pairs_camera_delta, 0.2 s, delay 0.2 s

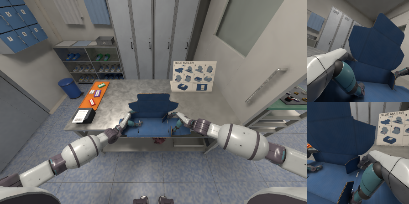R 134 167 790, -59 53 61, -3 -77 63, 101, tips 20 -3 153, 29 118 155, 6 118 154. L -103 129 829, 87 5 49, 9 96 -26, 59, tips 23 -22 150, 30 -101 155, 6 -101 154. Base. Head 0 48. Camera 1533, 0 -67 -74

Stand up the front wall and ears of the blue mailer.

R: position x=-46 y=+3 z=+2 rotation rx=-1.0 ry=-2.1 rz=+4.3 grip=-2 thumb thumb_x=+2 thumb_y=+2 thumb_z=+0 index index_x=+2 index_y=+0 index_z=+0 middle middle_x=+0 middle_y=+0 middle_z=+0 | L: position x=-1 y=+12 z=+9 rotation rx=+1.9 ry=+0.0 rz=+0.1 grip=+16 thumb thumb_x=-17 thumb_y=+16 thumb_z=-2 index index_x=+0 index_y=+1 index_z=-1 middle middle_x=+0 middle_y=+0 middle_z=+1 | base forward=+0 left=+0 turn_left=+0.0 | head pan=+0.1 tilt=+0.0
